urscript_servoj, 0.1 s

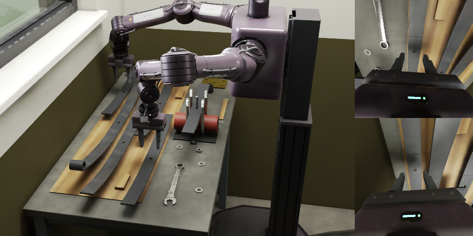R joints 95 16 -132 35 -68 35 23, 659 -300 75, 0 0 -100, -100 0 0, 50. L joints 116 55 -130 122 -67 3 62, 396 240 83, 0 0 -100, 100 -1 0, 50. Torso joints 692. Base. Camera 17 1663 988, 17 -86 -48, -98 -19 -1
servoj([1.6596, 0.2863, -2.2965, 0.6067, -1.1930, 0.6080, 0.4091]) # right
rq_move(139) # right
servoj([2.0204, 0.9548, -2.2603, 2.1284, -1.1662, 0.0512, 1.0893]) # left
rq_move(140) # left
set_torso([0.692])
set_base([0.000, 0.000, 0.0000])

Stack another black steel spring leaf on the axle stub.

servoj([1.6151, 0.2801, -2.2827, 0.5970, -1.1608, 0.5833, 0.4264]) # right
